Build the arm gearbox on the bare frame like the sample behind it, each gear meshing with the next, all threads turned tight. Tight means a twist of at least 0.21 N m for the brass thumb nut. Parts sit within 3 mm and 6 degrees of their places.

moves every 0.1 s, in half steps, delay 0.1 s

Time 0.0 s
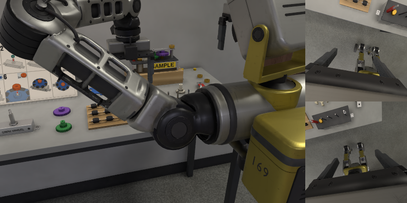C527 R569555446500600500596500527110e638513434 L485575419500600500596500528110e452521355

hold
B502500505
B508500519
B515500536
L497502501 B521501551
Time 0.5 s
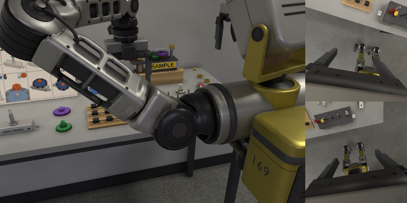C527 R563555449500600500594500533110e633513441 L481575417500600500594500533110e452521352

B524502560
R496500499 B525502564
B524501560
R500500500 B520501551
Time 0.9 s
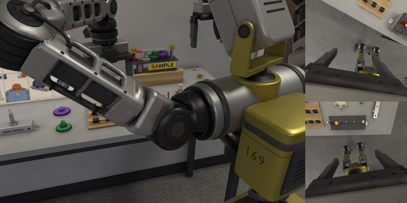C527 R542555456500600500587500550110e613513461 L468575410500600500587500550110e451521340

B515501537
B508500519
hold
R504500499
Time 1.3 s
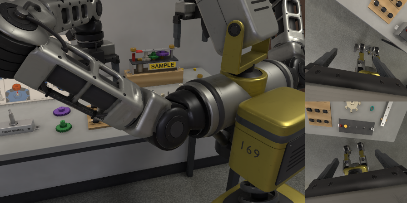C527 R534555459500600500583500556110e604513469 L463575407500600500583500556110e452521336

hold
hold
R499500502 L499500502
hold
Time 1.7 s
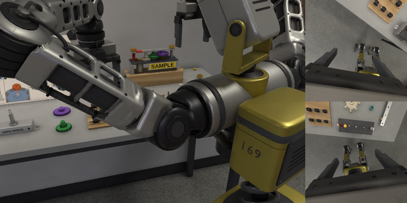C527 R535555458500600500583500556110e605513468 L463575407500600500583500556110e452521336

hold
hold
R500496523500510500460
R501498549500520500460
R501524568500526500460
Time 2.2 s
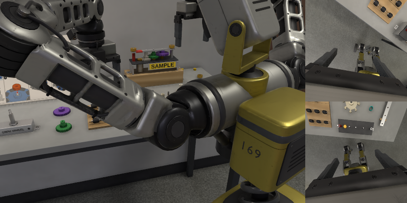C527 R535555462500600500586500551095e605514469 L463575407500600500583500556110e452521336

R500552577500528500460
R499566578500530500465e506526524
R502568577500530500500e505524521
R503568575502530501500e503526522
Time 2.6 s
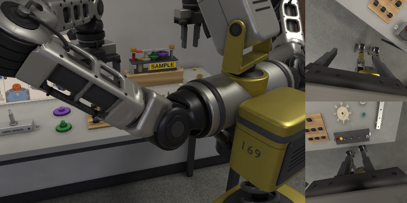C527 R535566478500600499595500531035e606520475 L463575408500600500583500556110e452521336

R500570577502530501500e498530523
R500570577500528500500e494530523
R500570577500528500500
R501568575502530501500
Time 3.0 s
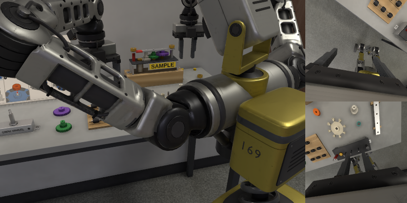C527 R535582495500600499600500510035e605527480 L463575408500600500583500556110e452521336

R503570575502530501500
R500570577502528501500
R500570577500528500500e478548526
R501568575500530500500e474550525
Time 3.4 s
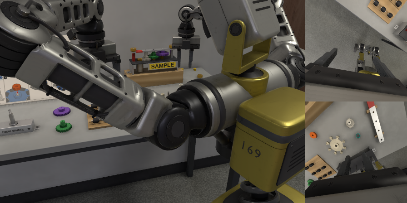C527 R535597512500600500599500487035e601536485 L463575407500600500583500556110e452521336

R501570575502530501500
R499572572502526501500
R500574566500524500500
R499564551502520501500
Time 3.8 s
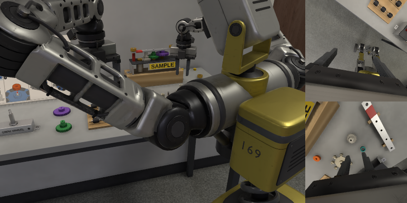C527 R536613528500600499594500466035e594547489 L463575407500600500583500556110e452521336

R498548535502514501500
R500524519
hold
hold
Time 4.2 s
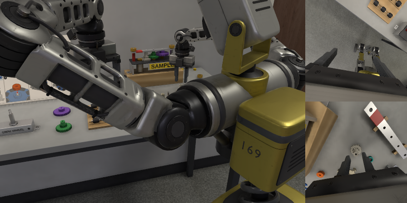C527 R536622535500600500591500458035e591552490 L463575408500600500583500556110e452521336

hold
R498520499
R498540499500502500500
R500542500e501528504
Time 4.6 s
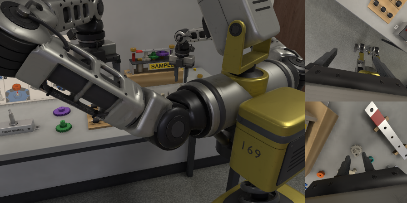C527 R536624534500600500591500458035e590554491 L463575407500600500583500556110e452521336

R500532500e502526505
R500518500
hold
hold
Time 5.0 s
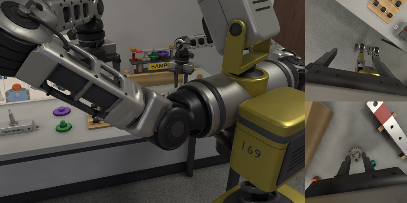C527 R536630535500600500591500458035e590557491 L463575408500600500583500556110e452521336

R501500498500500500465
hold
hold
hold
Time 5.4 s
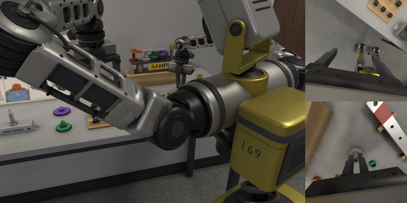C527 R536630534500600500591500458016e591557491 L463575407500600500583500556110e452521336

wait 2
R495476485
R490450469
R482436449
R478434431
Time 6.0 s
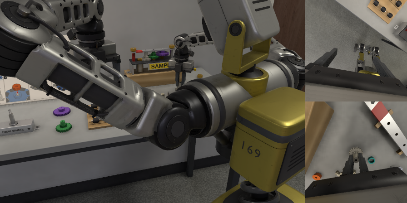C527 R534623530500600500591500458016e593551490 L463575407500600500583500556110e452521336

R474440418
R472450411e507456486
R471454411e499458485
R471454411e495460483
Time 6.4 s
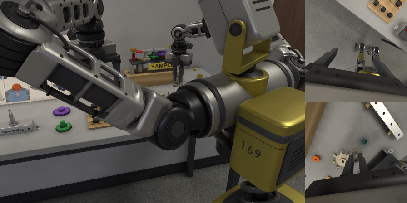C527 R528611512500600501591500458016e595541488 L463575407500600500583500556110e452521336

R471454409
R471454409
R469458408
R471466409
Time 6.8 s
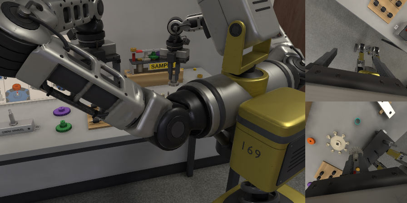C527 R522601492500600500591500458016e592534484 L463575407500600500583500556110e452521336

R475478423
R481488442
R490496469
R497498490e498492495
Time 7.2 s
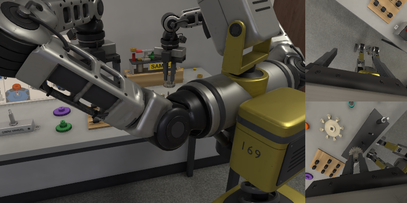C527 R517596477500600500591500458016e588530481 L463575407500600500583500556110e452521336

hold
hold
R500508500500504500500
R500514500500510500500
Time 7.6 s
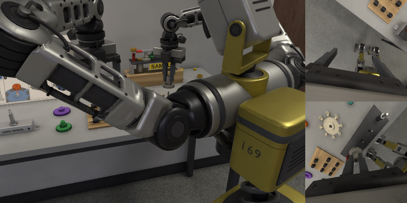C527 R517596476500600500590500457016e588530481 L463575407500600500583500556110e452521336

R500520500500510500500
R502520501500508500500
R502520501
R500520500
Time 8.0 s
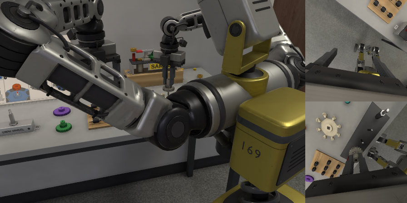C527 R517601476500600500587500451016e587531482 L463575407500600500583500556110e452521336

R500522500
R500524500
R500526500
R500528500
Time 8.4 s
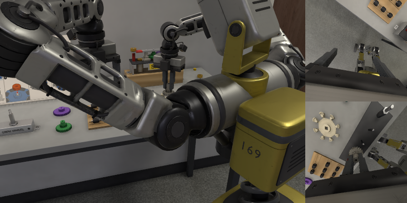C527 R517606476500600500587500451016e586533483 L463575407500600500583500556110e452521336

R500528500
R500528500
R500524500
R500520500
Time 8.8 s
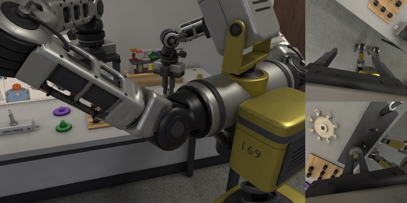C527 R517612476500600500587500451016e585536484 L463575408500600500583500556110e452521336

R500516500
R500514500e496500499
R500510500
hold
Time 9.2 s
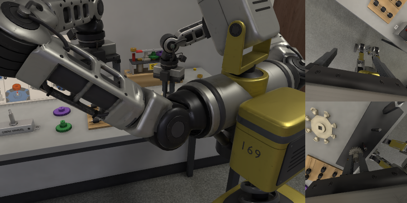C527 R517615476500600500587500451016e584536484 L463575407500600500583500556110e452521336

hold
R500502500500500500512
hold
hold
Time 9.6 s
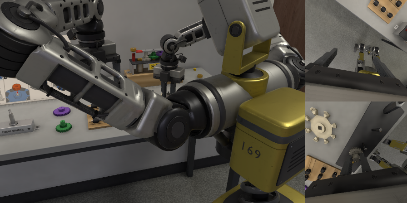C527 R517615476500600500587500451028e584536484 L463575408500600500583500556110e452521336

hold
R502494501500500500507
R502472501
R509448503
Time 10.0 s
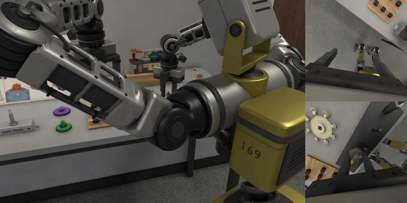C527 R517613476500600500587500451035e585535484 L463575408500600500583500556110e452521336

R538438512500504500500
R569446521500506500500
R590464528500508500500e596488499
R600480530500508500500e604498495
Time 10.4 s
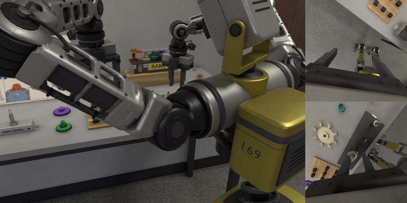C527 R530602480500600500585501448035e601531483 L463575408500600500583500556110e452521336

R604490531498508499500e607512492
R606496532499508497500e607522487
R604510531501508498500e601544490
R600528530501508498500e599564491
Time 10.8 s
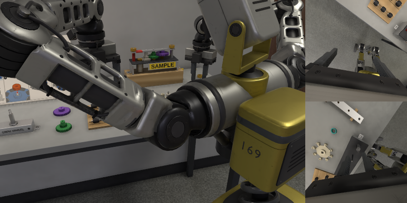C527 R553601487499600500582501443035e625537481 L463575407500600500583500556110e452521336

R594548528501508498500e587578489
R584562526501506498500e576576483
R567558522501504498500
R548544515501504498500
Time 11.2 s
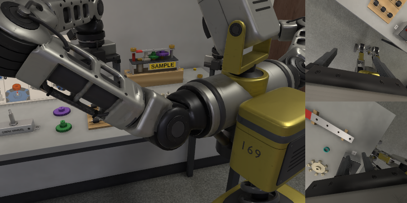C527 R571613492500600500579500439035e641552477 L463575408500600500583500556110e452521336

R525524507
hold
hold
hold
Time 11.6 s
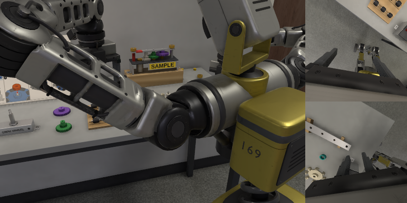C527 R574616493500600500579500438035e644555476 L463575407500600500583500556110e452521336

B500500501
B502500506
B504500514
R499500502 B506500521
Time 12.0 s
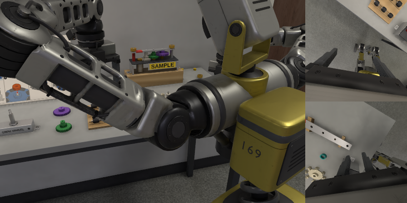C527 R572616494500600500580500440035e641555478 L462575406500600500582500557110e452521335

B508500528
B510500535
R498500499 L498500499 B511501542
B513501547
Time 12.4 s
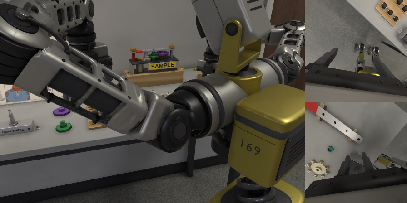C527 R557616498500600500586500448035e628555489 L457575399500600500576500565110e455521327

B515501553
L500500500 B516501559
B517501564
R498500499 B519501568
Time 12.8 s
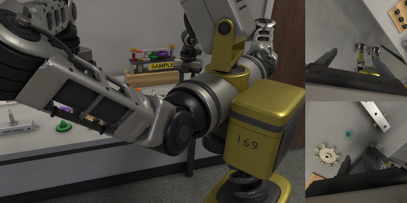C527 R531616501500600500593500464035e602555505 L451575386500600500563500578110e461521315

B520501571
B521501575
L501500498 B522501578
B522502581
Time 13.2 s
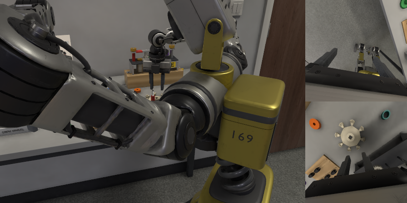C527 R497616498500600500599500486035e566554519 L445575368500600500544500590110e472521301

B523502582
B523502583
B523502583
B523502582
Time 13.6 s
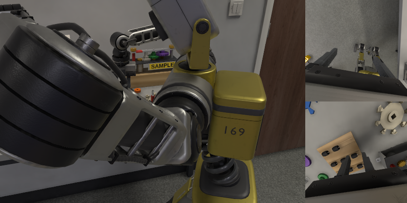C527 R462616486500600500599500512035e523554523 L445575347500600500519500598110e487522289

B523502582
B522501580
B521501578
B521501575
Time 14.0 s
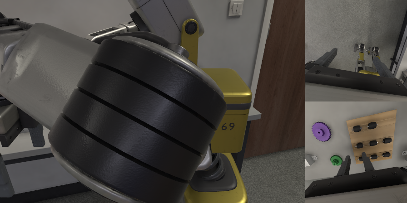C527 R432616467500600500593500536035e482554518 L449575328500600500495500600110e504522281

B520502572
B519502568
B517501564
B516500558
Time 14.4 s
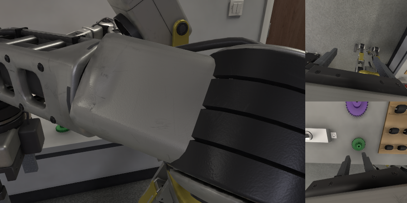C527 R410616444500600501584500554035e449554505 L456575312500600500474500597110e520522278

L499500502 B515501553
B513501547
B511500541
R501500503 B510500535
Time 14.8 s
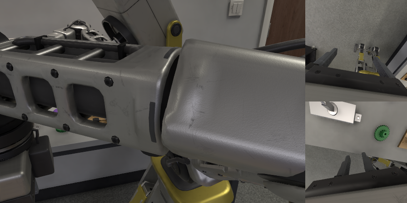C527 R399616426500600501575500566035e428554492 L463575302500600500460500592110e531521278

B508500528
B506500521
R502498501 L500500500 B504500514
R501498503
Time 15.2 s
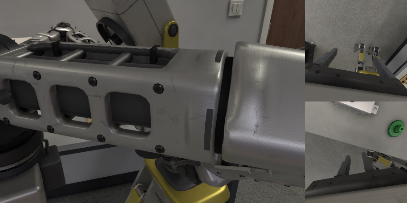C527 R394616418500600500570500571035e419555485 L467575298500600500454500589110e536521278

L497500501 B496500498
B486500489
B474501480
B462501471
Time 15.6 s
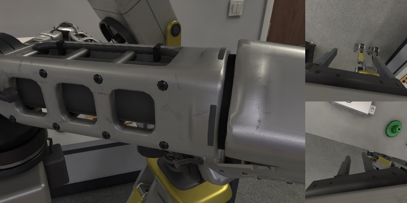C527 R400616424500600500572500569035e427555490 L468575302500600500457500590110e538521280

B453501463
R501500503 B445502457
R501500503 B440503452
L502500501 B437503450
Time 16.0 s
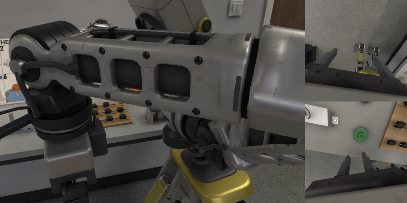C527 R426616447500600500581500559035e462555509 L479575317500600500468500595110e545521287

B437503450
R500500500 B438503451
B443503454
B450502460
